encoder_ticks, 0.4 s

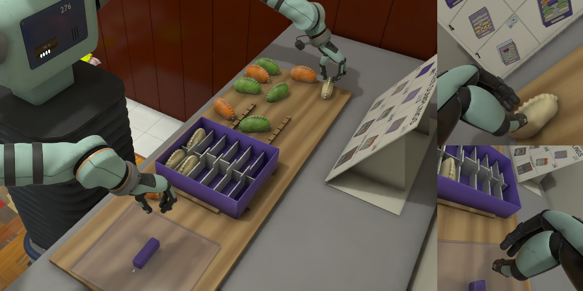R joints 77 70 -78 105 100 -44 11, 518 -181 127, 0 0 -100, 62 78 0, 15, tips 13 26 105, 18 53 106, 3 53 105. L joints 71 70 -86 51 113 -36 15, 622 535 75, 0 0 -100, -98 -18 0, 14, tips 13 -26 104, 17 -52 105, 4 -52 105. Torso joints 244. Base. Camera 928 -603 842, -38 62 -68, 85 53 1
2925,2850,1156,3241,3188,1542,2175,15,13,26,105,18,53,106,3,53,105,2850,2846,1074,2627,3332,1633,2214,14,13,-26,104,17,-52,105,4,-52,105,244,0,0,2048

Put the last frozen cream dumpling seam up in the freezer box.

2925,2850,1156,3240,3188,1542,2175,15,13,26,104,18,53,106,3,52,105,2842,2837,1077,2617,3331,1641,2207,3,13,-32,104,17,-47,105,4,-46,105,244,0,0,2048
